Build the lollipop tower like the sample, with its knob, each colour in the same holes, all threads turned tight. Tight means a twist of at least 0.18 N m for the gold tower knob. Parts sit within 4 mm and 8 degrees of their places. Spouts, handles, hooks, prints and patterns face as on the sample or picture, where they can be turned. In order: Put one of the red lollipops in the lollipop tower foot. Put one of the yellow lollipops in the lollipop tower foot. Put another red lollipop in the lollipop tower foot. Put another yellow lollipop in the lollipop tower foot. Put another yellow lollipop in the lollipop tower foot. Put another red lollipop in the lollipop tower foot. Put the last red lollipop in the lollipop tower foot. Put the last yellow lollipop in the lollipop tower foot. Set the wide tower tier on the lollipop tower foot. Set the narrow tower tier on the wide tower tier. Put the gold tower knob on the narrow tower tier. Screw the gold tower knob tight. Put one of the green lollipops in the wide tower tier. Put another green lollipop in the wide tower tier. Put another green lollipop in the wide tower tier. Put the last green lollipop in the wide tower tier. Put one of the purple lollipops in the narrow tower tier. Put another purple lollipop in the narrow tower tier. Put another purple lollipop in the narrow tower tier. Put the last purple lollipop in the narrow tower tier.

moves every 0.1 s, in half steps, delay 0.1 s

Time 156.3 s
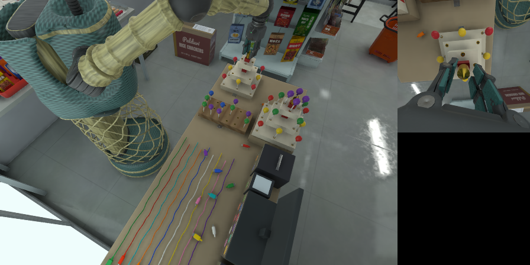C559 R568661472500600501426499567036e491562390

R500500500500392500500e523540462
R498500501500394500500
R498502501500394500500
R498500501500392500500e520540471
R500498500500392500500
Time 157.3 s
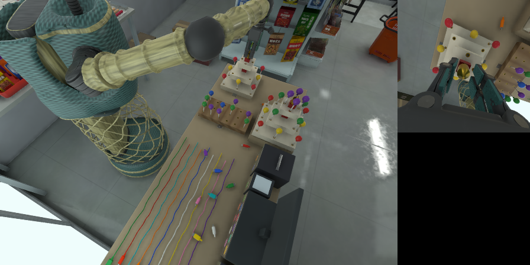C559 R568661472500600500473500404036e502582374

R500502500500392500500e512534485
R498500501500400500500
R498500501500438500500
R500498500500478500500
hold
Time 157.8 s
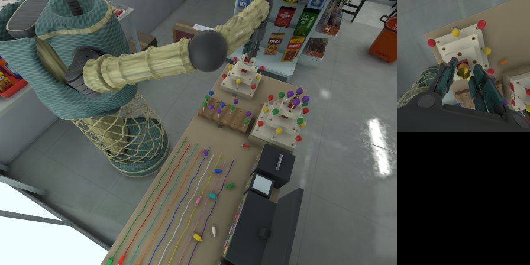C559 R568661472500600501549500413036e504589371

R500500500500500500485
hold
hold
hold
hold
R500500500500502500496
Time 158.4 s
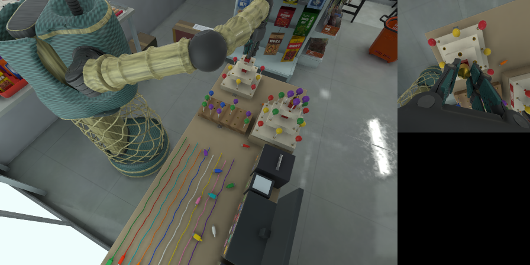C559 R568661473500600501550501413024e504589371

hold
R500500500500500500500
hold
R500500500500506500500
R500500500500544500500e499494503
R500500500500586500500
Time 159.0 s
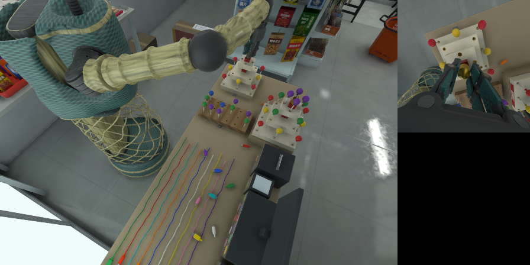C559 R568661473500600501548501412024e504589371

R500500500500604500500e490470514
R500498500500604500500
R500498500498578501500e490478511
R499498498498550501500
R499498498499538498500
